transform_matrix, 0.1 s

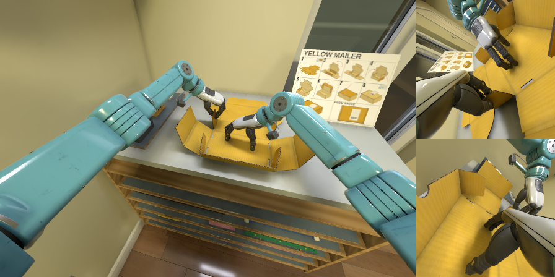R 614 12 896, 2 1 -100, 32 95 2, 88, tips 15 -7 124, 21 96 126, 4 97 125. L 719 130 935, 28 -3 -96, -19 98 -8, 0, tips 16 -39 124, 27 -49 124, 4 -54 125. Base. Head 14 43. Camera 168 20 1315, 71 18 -68, 25 -97 0
right matrix: -0.946 0.324 0.015 0.614 0.324 0.946 0.014 0.012 -0.010 0.019 -1.000 0.896; gripper: 0.088; thumb: 0.015 -0.007 0.124; index: 0.021 0.096 0.126; middle: 0.004 0.097 0.125
left matrix: -0.940 -0.190 0.284 0.719 -0.206 0.978 -0.027 0.130 -0.272 -0.083 -0.959 0.935; gripper: 0.000; thumb: 0.016 -0.039 0.124; index: 0.027 -0.049 0.124; middle: 0.004 -0.054 0.125
base: 0.000 0.000 0.000
head: 0.251 0.748

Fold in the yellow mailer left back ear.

right matrix: -0.946 0.323 0.005 0.613 0.323 0.946 0.011 0.009 -0.001 0.012 -1.000 0.881; gripper: 0.073; thumb: 0.015 -0.002 0.125; middle: 0.004 0.097 0.126
left matrix: -0.927 -0.182 0.327 0.709 -0.195 0.981 -0.007 0.130 -0.319 -0.070 -0.945 0.941; thumb: 0.019 -0.067 0.112; index: 0.020 -0.038 0.118; middle: 0.005 -0.045 0.120
